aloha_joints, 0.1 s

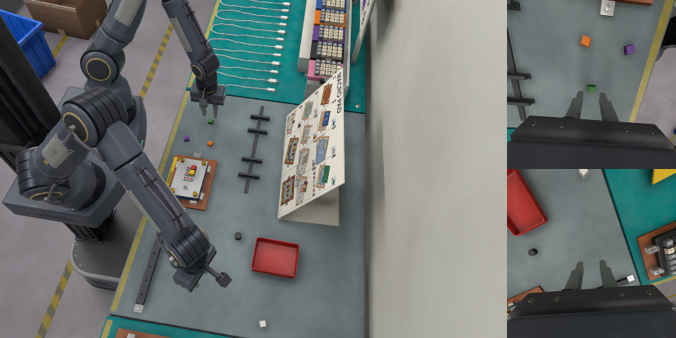R joints -23 45 -58 95 24 51 -17, 474 -341 927, 0 0 -100, -34 -94 0, 30. L joints 11 31 1 124 -44 29 -61, 361 255 854, -1 -1 -100, -100 -1 1, 30. Torso joints 538. Base. Camera 636 -608 1912, -7 53 -85, 99 16 2
[0.196, 0.534, 0.013, 2.168, -0.769, 0.505, -1.056, 0.27, -0.405, 0.779, -1.017, 1.657, 0.418, 0.895, -0.299, 0.27, 0.538, 0.000, 0.000, 0.000]

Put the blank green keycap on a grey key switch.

[0.184, 0.552, -0.002, 2.167, -0.789, 0.486, -1.034, 0.27, -0.406, 0.778, -1.017, 1.658, 0.418, 0.894, -0.299, 0.27, 0.538, 0.000, 0.000, 0.000]
